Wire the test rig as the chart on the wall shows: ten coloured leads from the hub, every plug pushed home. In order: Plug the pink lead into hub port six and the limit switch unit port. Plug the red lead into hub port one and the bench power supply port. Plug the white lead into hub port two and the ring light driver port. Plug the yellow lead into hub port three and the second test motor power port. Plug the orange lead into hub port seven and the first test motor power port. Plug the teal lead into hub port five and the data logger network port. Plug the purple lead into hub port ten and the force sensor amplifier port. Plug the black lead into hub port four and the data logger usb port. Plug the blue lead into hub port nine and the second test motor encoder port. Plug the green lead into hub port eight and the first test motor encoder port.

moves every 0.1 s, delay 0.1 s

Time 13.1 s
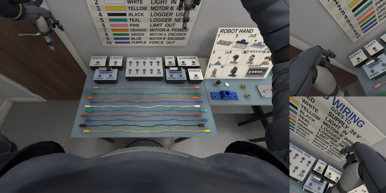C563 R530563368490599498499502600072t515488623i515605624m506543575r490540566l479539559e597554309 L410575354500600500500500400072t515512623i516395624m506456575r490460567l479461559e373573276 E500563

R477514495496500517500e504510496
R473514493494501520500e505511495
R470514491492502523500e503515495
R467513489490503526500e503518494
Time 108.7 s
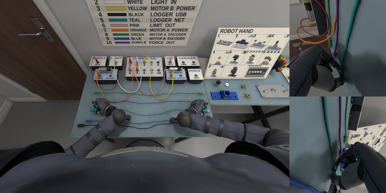C563 R583661310581558492510500600009t515530624i515564625m506544574r490540566l478539560e610602260 L425661312419557488514500401006t515468625i515438626m506457575r490460566l478461560e413622235 E500563

Ri501495500 Lt501495499i501507498m500500499r500500499l500500499
Rt501503501i501494500 Lt501491497i502510496m500500497r500500497l501500498
Rt500499500i500497499 Lt501487496i502513495l501500497
Rt501504499i501493498m500500499r500500499l501500499 Lm500500497r500500497
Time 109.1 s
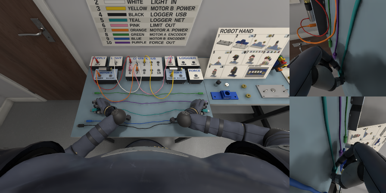C563 R583661310581557492510500600006t515532625i515561626m506544574r490540566l478539560e610602260 L425661312419557488514500401004t515467625i515440626m506456572r490460564l479461558e413623235 E500563

Rt501509497i502489496m500500497r500500497l501501498 Lt501487496i502514496m500500497r500500497l501500497
Rt501512496i502488496l501501497 Lm500500497r500500497
R499498500t501512496i502487495m500500497r500500497e501498504 L501497500t502486496i503515495m500500497r500500497l501499498
R497493501t501512496i502487495m500500497r500500497l500500498 L503492501t502485495i503516494m500500497r500500497l500500498
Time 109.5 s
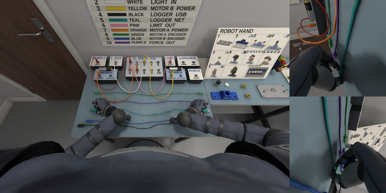C563 R583661310581558492510500600004t515533624i516560626m506544571r490540563l479540557e610601261 L425661311419557488514500401004t515467624i515440626m506456569r490460561l479461555e413623235 E500563

R496487503500500501500t501511497i502488496m500500497r500500497l500500498 L505485503501500498500t501487496i502514495m500500497l500500498
R495484503499499503500t501507498i501493498m500500497r500500497l500500498 L507480505501500495500t501492498i501509497m500500497r500499497l500500498
R494481505499499508500t501506499i501495499m500500497r500500497l500501498 L509477506502499491500t501493498i501507498m500500497r500499499l500499499e500500506
R492478508499498513500m500500497r500501498l500501498 L513475507503499487500t501492498r500498499
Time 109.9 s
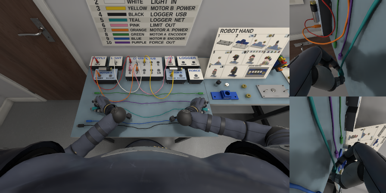C563 R581655311579560493509501600005t515532624i516560625m507544568r490540560l479540555e612599262 L428654313422562489514500401004t515467625i516440626m506456566r490460558l479460553e413623237 E500563

R490477510499497516500 L516476510503499484500l500499500
R489478512499497517500i501493498r500502499 L520478511503499483500m500500501
R488480514499497518500 L523481512503499483500
R487483516499497518500 L525484512503499483500
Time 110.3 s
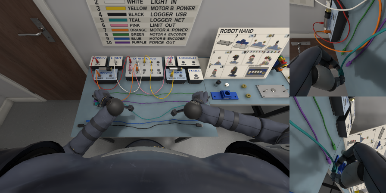C563 R576647316563577494504504600005t515532624i516560626m507544566r490541558l478541553e617592261 L436645317439579491516501401004t515467625i516440626m506456565r490459558l479459552e418624240 E500563

R487485518499497518500 L525487513504499483500
R486487519498497518500 L525489513504499483500
R486488519498497518500t501507498e508486504 L526490513503499483500
R486489520499497518500t501508498i501492498m500500499e507486503 L526490513503499483500
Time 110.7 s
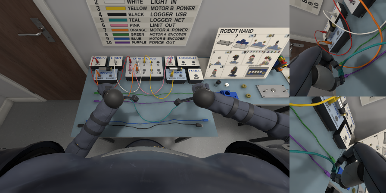C563 R569641324541591495498507600005t515532624i516560626m507544566r490542558l478541553e621586263 L448640323461592495518502402004t515467625i516440626m506456565r490458558l479459552e426626243 E500563

R486490520499497518500t501510497i501490497m500500498r500501499l500501499 L526490513504499482500e515501507
R486490519499497518500t502511497i502489497r499501498 L526491512504499482500e506500511
R486490519499497518500t502512496i502488496l500501498 L525491512504499483500e496499516
R486490520499497518500t502514495i502487495m500501499 L525491513504499483500e491496518
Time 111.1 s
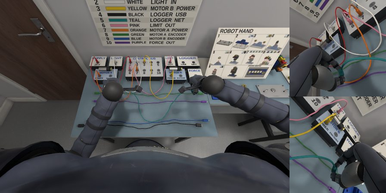C563 R562637332516599494492507599004t515533624i516560626m507544564r490543557l478542552e622583264 L460636329486599499520502402004t515467625i516440626m506456565r490458558l479459552e429626248 E500563

R486490520499497518500t501509497i501491497 L525491513503499482500e489495518
R487490520499497518500t501511497i501490497 L525491513503499482500e489495517
R487491520499497518500t501509497i501491497 L525491512503499483500t502490497i501509497e494497513
R486491520499497518500t501508498i501492498 L525491512504500483500t502489497i501511497m500499499r499499499e495497511
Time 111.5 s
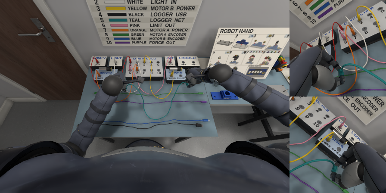C563 R555633341490599492485506599005t515533624i516560626m507545563r489543556l478542551e623582265 L472632334511599504522502402004t515467625i516440626m506456565r490458558l479459552e426624255 E500563

R486492519499497518500t501506499i501493498 L526492513504500482500t502490497i501509497m500499498l500499499e498498508
R486491520499497518500t501508498i501492498 L526492513503499482500t502491498m500500499e503499504
R486491520499497518500t501506498i501494498m500499501r500500501l501500501 L525492512503499483500t502492498i501508498e500498506
R487492519499498517500l501499501 L524492511504499484500m500500501r500500501l501500501e500499504
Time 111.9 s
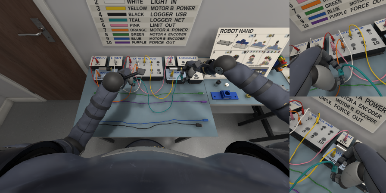C563 R548629350464593489479504598005t515532624i515560626m507545563r489543556l478542551e620583269 L485629340536593509523501403005t515467625i516440626m507455564r490458557l478458552e426624259 E500563

R488493517499498515500m500499502 L521494510503499485500e501500503
R490494514499498513500r500499501l500499501 L519494509503499487500t501492498e499499504
R493496509500499509500 L513496507502499491500e496498505
R496498504t501506499 L505498503501500496500
